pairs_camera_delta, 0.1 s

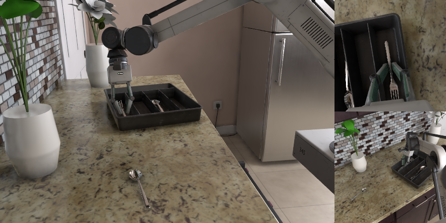R -152 -1 1053, 10 99 3, -96 11 -27, 12. Camera 370, -2 -94 -33

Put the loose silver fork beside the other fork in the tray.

position x=+0 y=-12 z=-4 grip=+1
